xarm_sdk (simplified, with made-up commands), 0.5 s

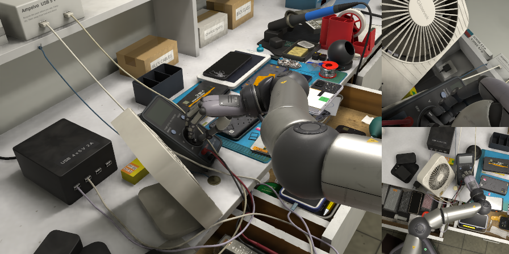R 367 -662 70, 52 -19 -83, 84 -7 54, 10, tips 13 28 105, 18 50 106, 3 51 105, -10 51 102. Camera 429 -8 547, -6 -82 -57, -99 13 -7
arm.set_servo_cartesian([367.2, -661.7, 70.0, 146.7, 7.2, 80.5])
arm.set_gripper_position(107)
arm.move_thumb(13.0, 27.6, 104.5)
arm.move_index(17.7, 50.2, 105.7)
arm.move_middle(3.4, 50.7, 105.4)
arm.move_ring(-10.4, 50.8, 102.4)

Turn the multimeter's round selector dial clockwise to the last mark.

arm.set_servo_cartesian([370.4, -662.0, 70.2, 144.8, -5.3, 62.7])
arm.set_gripper_position(0)
arm.move_thumb(13.8, 39.5, 101.0)
arm.move_index(16.9, 41.0, 103.3)
arm.move_middle(3.3, 45.2, 103.6)
arm.move_ring(-10.8, 44.5, 101.1)
